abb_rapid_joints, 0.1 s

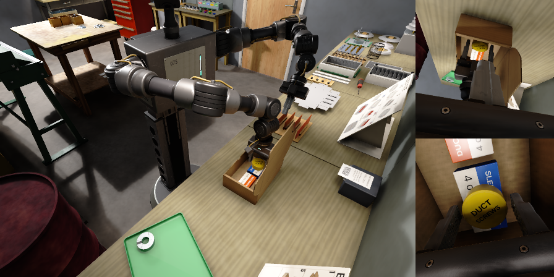R joints 95 -14 -117 68 -66 15 74, 528 57 48, 0 0 -100, -99 -16 0, 68. L joints 107 58 -103 114 -53 21 75, 500 242 218, 10 -57 -82, 99 17 0, 0. Torso joints 775. Base. Camera 862 -543 776, -55 50 -66, 68 73 -1
T_ROB_R: MoveAbsJ [94.8,-13.5,-116.7,68.0,-65.7,14.6,74.3], vmax, fine, tool0;
T_ROB_R: g_MoveTo 67.7;
T_ROB_L: MoveAbsJ [106.7,57.7,-103.1,114.5,-53.2,20.7,74.8], vmax, fine, tool0;
T_ROB_L: g_MoveTo 0.0;
Set_torso [774.8];
Set_base [0.0,0.0,0.0];

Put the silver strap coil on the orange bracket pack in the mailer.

T_ROB_R: MoveAbsJ [100.1,-9.8,-112.9,74.6,-68.7,15.6,75.1], vmax, fine, tool0;
T_ROB_L: MoveAbsJ [106.7,57.7,-103.1,114.5,-53.2,20.7,74.9], vmax, fine, tool0;
